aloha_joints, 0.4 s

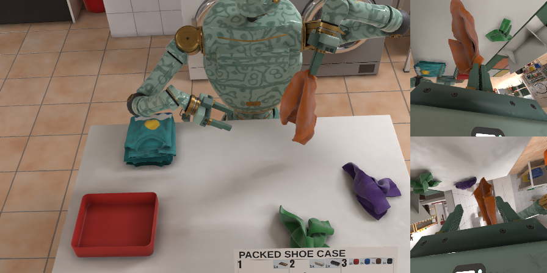R joints 58 42 -26 120 -103 86 127, 475 -91 208, 7 89 -45, -100 8 -1, 72. L joints 146 55 -82 113 146 -104 22, 460 184 394, 46 -33 -82, 88 30 37, 4. Torso joints 209. Base. Camera 1803 -31 1455, -70 -8 -71, -4 100 -8
[2.547, 0.960, -1.440, 1.977, 2.547, -1.823, 0.388, 0.03, 1.012, 0.732, -0.452, 2.086, -1.801, 1.497, 2.217, 0.66, 0.209, 0.000, 0.000, 0.000]

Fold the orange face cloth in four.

[2.610, 0.895, -1.509, 1.949, 2.491, -1.855, 0.592, 0.00, 1.033, 0.674, -0.471, 2.134, -1.921, 1.427, 2.405, 0.66, 0.209, 0.000, 0.000, 0.000]
